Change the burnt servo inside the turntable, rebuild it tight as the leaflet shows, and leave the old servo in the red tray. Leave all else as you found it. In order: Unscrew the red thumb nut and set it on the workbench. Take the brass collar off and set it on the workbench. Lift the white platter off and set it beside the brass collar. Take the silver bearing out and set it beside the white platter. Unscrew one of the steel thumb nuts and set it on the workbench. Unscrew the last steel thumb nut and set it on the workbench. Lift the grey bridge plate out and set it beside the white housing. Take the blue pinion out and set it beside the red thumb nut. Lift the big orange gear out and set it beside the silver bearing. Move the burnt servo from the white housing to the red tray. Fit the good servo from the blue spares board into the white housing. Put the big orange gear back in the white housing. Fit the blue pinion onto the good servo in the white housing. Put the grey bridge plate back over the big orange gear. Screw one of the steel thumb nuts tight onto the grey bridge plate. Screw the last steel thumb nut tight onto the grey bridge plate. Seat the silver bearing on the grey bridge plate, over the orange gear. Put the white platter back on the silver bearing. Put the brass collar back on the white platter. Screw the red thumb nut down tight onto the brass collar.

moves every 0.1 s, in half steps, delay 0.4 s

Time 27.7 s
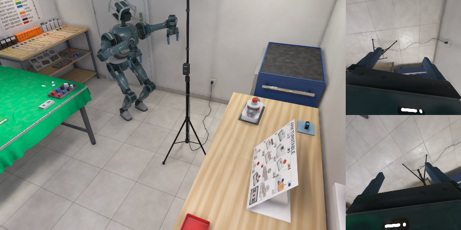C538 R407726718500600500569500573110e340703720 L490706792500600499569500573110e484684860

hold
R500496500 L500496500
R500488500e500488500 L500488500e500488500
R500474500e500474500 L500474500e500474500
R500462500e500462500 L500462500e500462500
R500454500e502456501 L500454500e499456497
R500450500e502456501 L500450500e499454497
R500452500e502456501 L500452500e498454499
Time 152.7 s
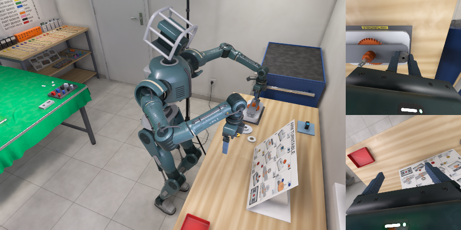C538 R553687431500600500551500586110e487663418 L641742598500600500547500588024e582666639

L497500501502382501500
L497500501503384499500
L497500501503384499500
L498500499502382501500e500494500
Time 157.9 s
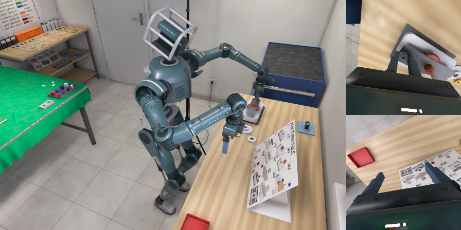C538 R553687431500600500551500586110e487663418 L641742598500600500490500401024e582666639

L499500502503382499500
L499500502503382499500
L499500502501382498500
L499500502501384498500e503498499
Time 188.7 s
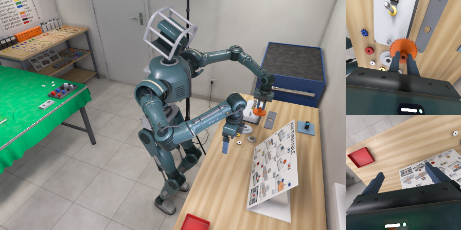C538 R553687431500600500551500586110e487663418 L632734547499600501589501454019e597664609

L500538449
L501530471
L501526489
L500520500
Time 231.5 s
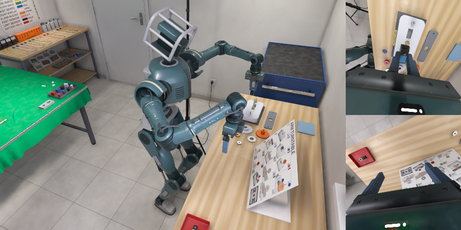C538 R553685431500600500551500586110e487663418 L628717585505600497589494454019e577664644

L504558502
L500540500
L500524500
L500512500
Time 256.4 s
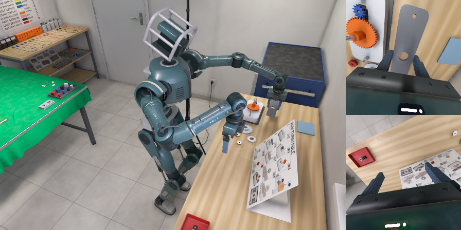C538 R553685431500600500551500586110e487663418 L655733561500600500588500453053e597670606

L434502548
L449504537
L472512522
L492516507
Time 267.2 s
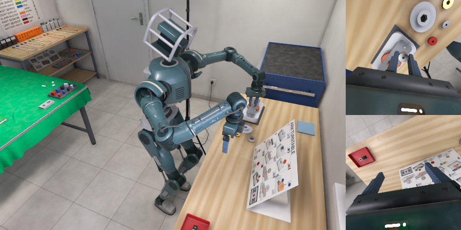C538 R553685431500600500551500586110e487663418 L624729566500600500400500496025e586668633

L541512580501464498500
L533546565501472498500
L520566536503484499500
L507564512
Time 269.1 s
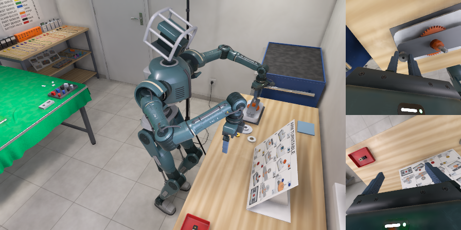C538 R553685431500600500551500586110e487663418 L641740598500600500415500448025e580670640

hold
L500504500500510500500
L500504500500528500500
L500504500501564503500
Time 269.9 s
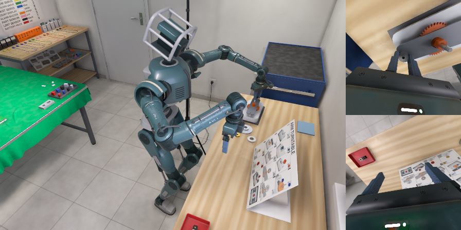C538 R553685431500600500551500586110e487663418 L641741598500600500405500470025e580670640

L498504499499616502500
L498504499501614503500e504496497
L497504501501614503500
L497504501500616504500
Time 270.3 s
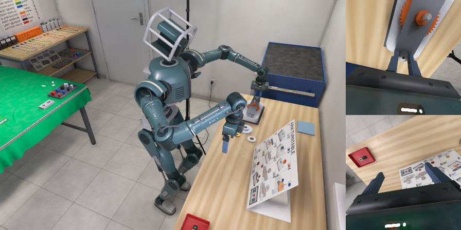C538 R553685431500600500551500586110e487663418 L641742598501600500415501552025e580670640

L497504501501616503500
L497504501501616503500
L497504501501614503500
L497504501501616503500e504494497
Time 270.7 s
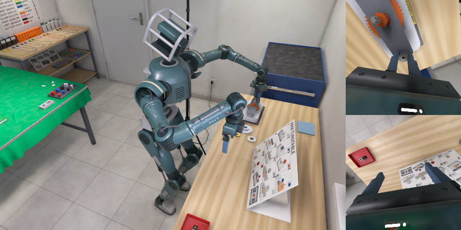C538 R553685431500600500551500586110e487663418 L641742598501600500473501596025e580670640

L497504501501614503500
L499504502501616503500
L499504502501616503500
L499504502502614501500
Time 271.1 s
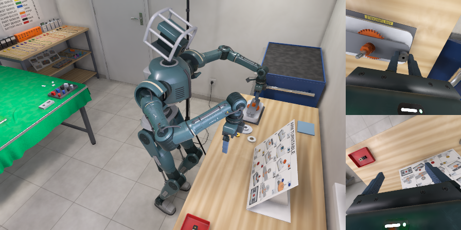C538 R553685431500600500551500586110e487663418 L641742598501600499564500577025e580670640

L499504502502614501500
L499504502501614503500
L499504502501614503500
L499504502501614503500e500492500
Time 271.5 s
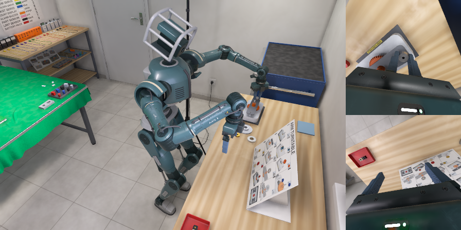C538 R553685431500600500551500586110e487663418 L641742598501600500600499500025e580670640

L499504502501616503500
L499504502501614503500
L499504502501616503500
L499504502501616503500
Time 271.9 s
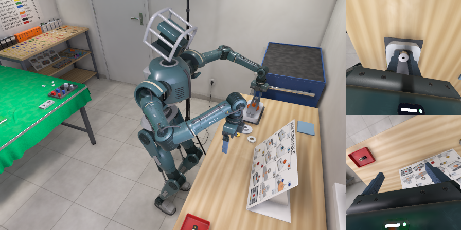C538 R553685431500600500551500586110e487663418 L641742598501600500565499424025e580670640

L499504502501608503500
L500504500500566500500
L500504500500524500500
hold
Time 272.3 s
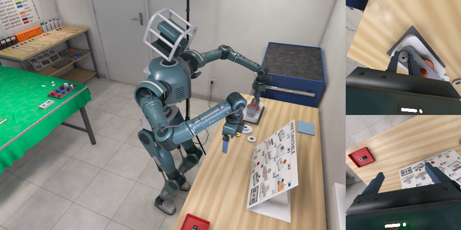C538 R553685431500600500551500586110e487663418 L641742598500600500485500401025e580670640

hold
L500504500500488500515
L500504500500470500509
L500502500500434500500
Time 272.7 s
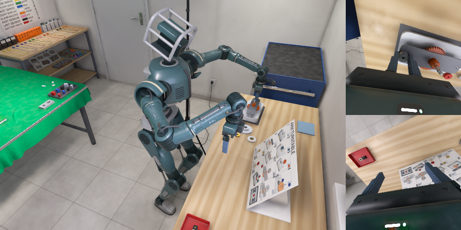C538 R553685431500600500551500586110e487663418 L641742598500600500456500410025e580670640

L500500500500400500500e500496500
L500500500501388498500
L502498501501384498500
L500498500500382500500
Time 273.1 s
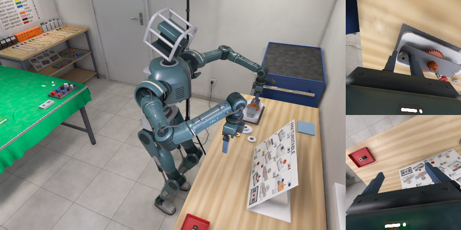C538 R553685431500600500551500586110e487663418 L641742598500600500472500404034e580670640

L500500500500382500500
L500500500500382500500e504496497
L500500500503382499500
L500498500501384498500
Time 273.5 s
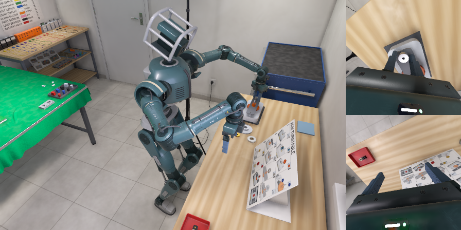C538 R553685431500600500551500586110e487663418 L641742598500600500553500415034e580670640

L500500500500384500500
L500500500500382500500
L500500500501384498500e503496499
L500500500501384498500
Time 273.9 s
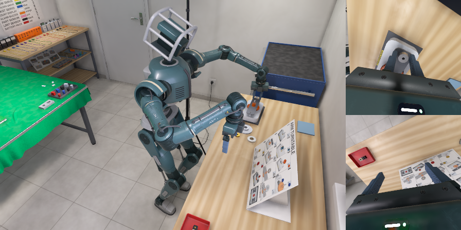C538 R553685431500600500551500586110e487663418 L641742598500600500600500498034e580670640

L500498500500384500500
L500500500500382500500
L500500500501384498500
L500500500501384498500
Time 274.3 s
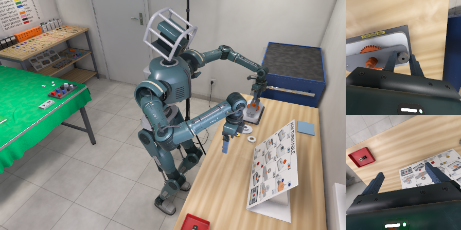C538 R553685431500600500551500586110e487663418 L641742598500600500565500576034e580670640

L500500500501384498500e500496500
L500500500500384500500
L500500500500384500500
L500500500501382498500
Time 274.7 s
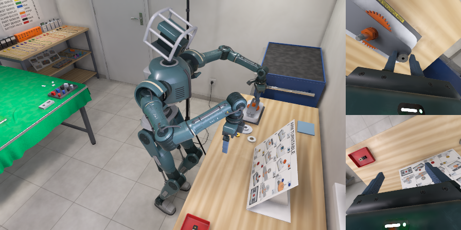C538 R553685431500600500551500586110e487663418 L641742598500600500482500598034e580670640

L501500498501384498500
L500500500501384498500e499494502
L500500500501382498500
L500498500501384498500
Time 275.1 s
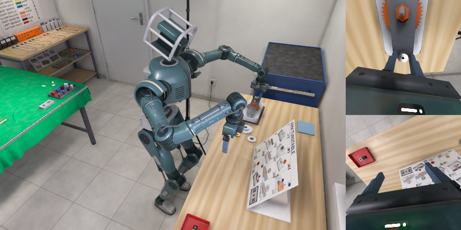C538 R553685431500600500551500586110e487663418 L641742598500600500412500548034e580670640

L500500500500390500500
L500500500500430500500
hold
hold
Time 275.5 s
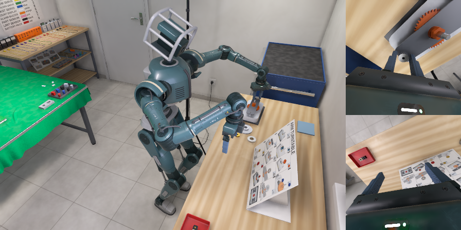C538 R553685431500600500551500586110e487663418 L641742598500600500407500464034e580670640

hold
L500500500500510500480
L500500500500528500500
L500500500500564500500
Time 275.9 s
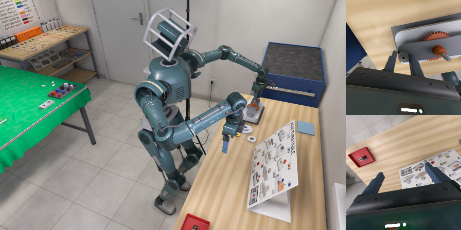C538 R553685431500600500551500586110e487663418 L641742598499600500422500437034e580670640

L500500500500598500500
L500500500499614502500e500496500
L500500500499618502500
L500500500499618502500
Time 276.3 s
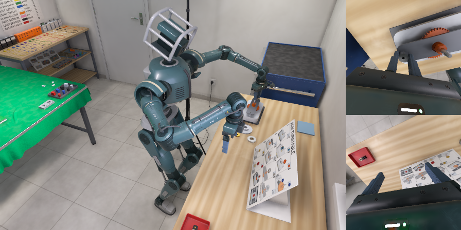C538 R553685431500600500551500586110e487663418 L641742598500600500409500458025e580670640

L500500500499616502500
L498500499499616502500
L497500501499616502500e503496499
L497500501501616503500
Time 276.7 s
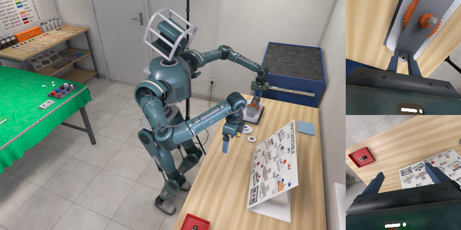C538 R553685431500600500551500586110e487663418 L641742598500600500410500543025e580670640

L497500501501616503500
L497500501501618503500
L497500501501618503500
L499500502501618503500e504496497
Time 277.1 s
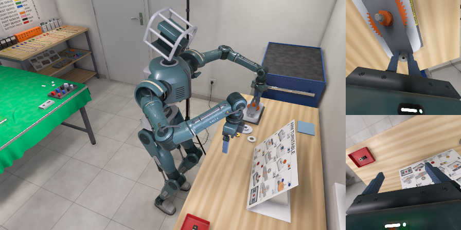C538 R553685431500600500551500586110e487663418 L641742598501600500475500597025e580670640

L499500502501618503500
L499500502501616503500
L499500502501616503500
L499500502501616503500
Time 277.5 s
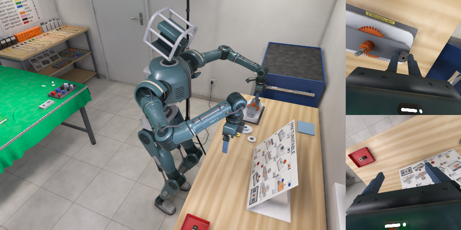C538 R553685431500600500551500586110e487663418 L641742598501600499560500580024e580670640

L499500502501616503500
L499500502499616502500e503492499
L499500502499618502500
L499500502501616503500
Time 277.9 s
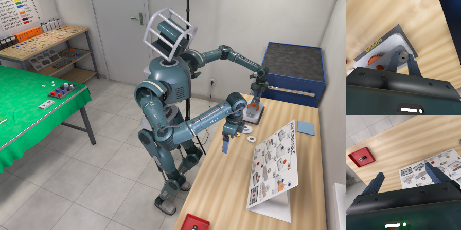C538 R553685431500600500551500586110e487663418 L641742598500600500600500505024e580670640

L499500502501616503500
L499500502501618503500
L499500502502618501500
L499500502500616500500
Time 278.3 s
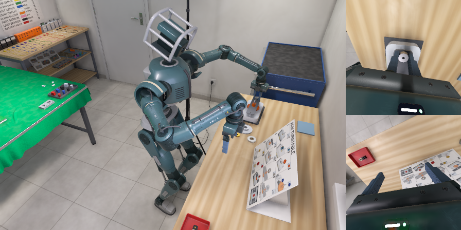C538 R553685431500600500551500586110e487663418 L641742598500600499575499434024e580669640

L499500502499608502500
L499500502502570501500
hold
L500500500500504500500
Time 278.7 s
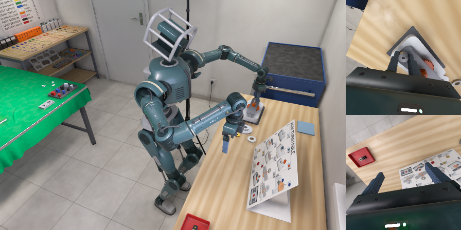C538 R553685431500600500551500586110e487663418 L641742598500600500497500400024e580670640

hold
hold
L500500500500488500514e500494500
L500500500500470500509
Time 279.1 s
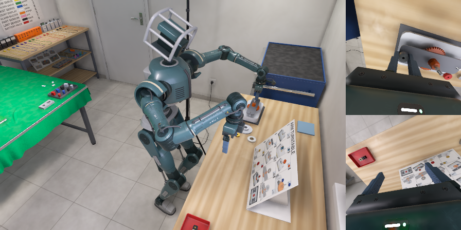C538 R553685431500600500551500586110e487663418 L641742598500600500456500410024e580670640

L500500500500436500500
L500500500500402500500
L500500500501386498500
L500500500501382498500e503494499
L500500500500384500500
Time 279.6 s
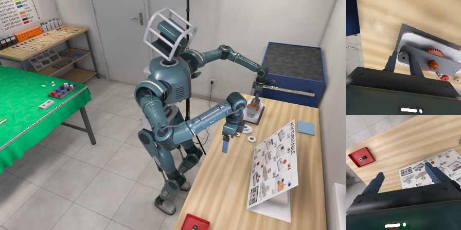C538 R553685431500600500551500586110e487663418 L641742598500600500472500404038e580670640

L500498500500384500500
L500500500502382501500
L500500500503384499500
L501500498501384498500
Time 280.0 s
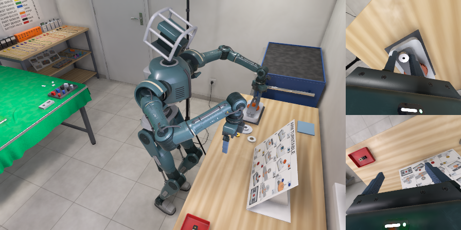C538 R553685431500600500551500586110e487663418 L641742598500600500553500415033e580669640

L498500499501384498500
L500500500501382498500e500498500
L500500500501382498500
L500500500498382499500
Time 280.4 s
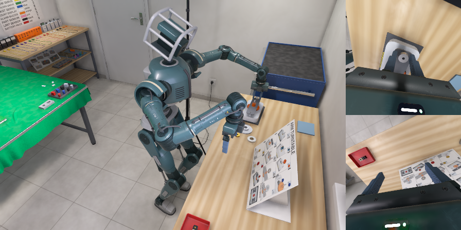C538 R553685431500600500551500586110e487663418 L641742598500600500599500487033e580670640

L500502500500384500500
L500500500501384498500e503496499
L500500500501382498500
L500498500500382500500
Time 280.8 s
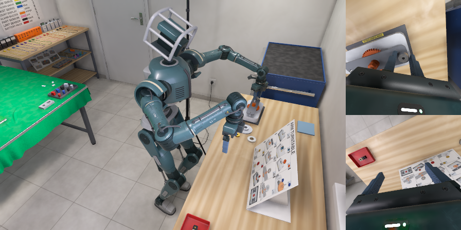C538 R553685431500600500551500586110e487663418 L641742598500600500572500569033e580670640

L499500502500382500500
L500500500501384498500
L500500500501382498500e500498500
L501500498501384498500
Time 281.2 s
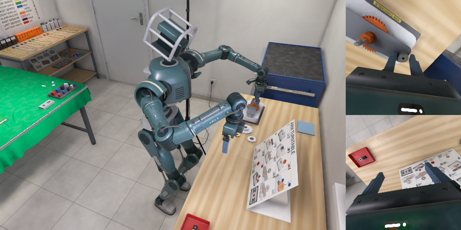C538 R553685431500600500551500586110e487663418 L641742598500600500493500600033e580670640

L501500498501384498500
L500500500501382498500
L500500500501382498500e499494502
L500500500501384498500
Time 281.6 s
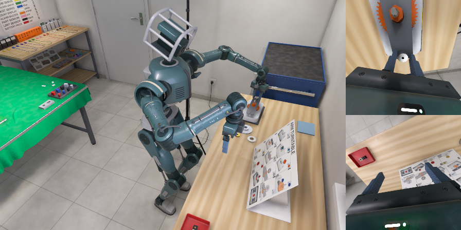C538 R553685431500600500551500586110e487662418 L641742598500600500418500558033e580670640

L500500500498392499500
L499502502500432500500
L500500500500474500500
hold
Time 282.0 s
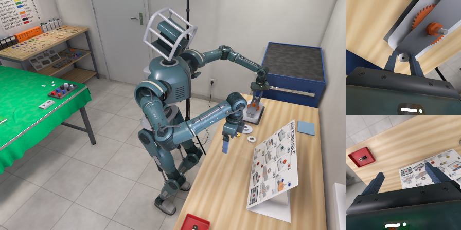C538 R553686431500600500551500586110e487663418 L641742598500600501404500474033e581670640

L500500500
L499500502500504500480
L500500500500512500500
L500500500500526500500
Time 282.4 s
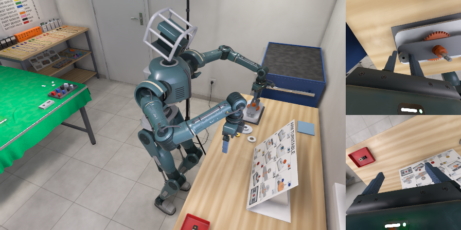C538 R553685431500600500551500586110e487663418 L641742598500600500423500437033e580670640

L500500500500564500500
L500500500500600500500
L500500500499614502500
L500500500499616502500e500496500
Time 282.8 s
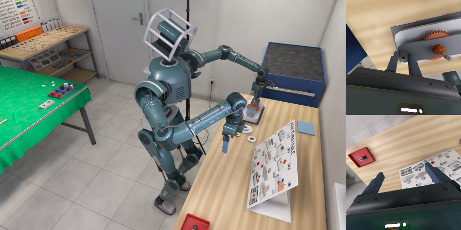C538 R553685431500600500551500586110e487663418 L641742598500600500420500440025e580670640

L498500499499616502500
L498500499499616502500
L498500499501618503500
L498500499501618503500
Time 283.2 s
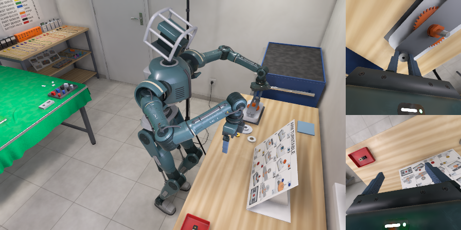C538 R553685431500600500551500586110e487663418 L641742598500600500401500511024e580670640

L498500499501616503500e504496497
L497500501501616503500
L497500501501616503500
L497500501501616503500
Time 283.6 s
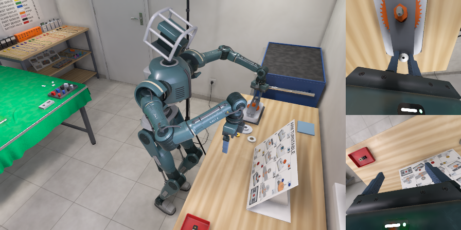C538 R553685431500600500551500586110e487663418 L641742598501600500446501584024e580670640

L497500501501618503500
L497500501501616503500
L496500503501618503500e500496500
L498500504501616503500
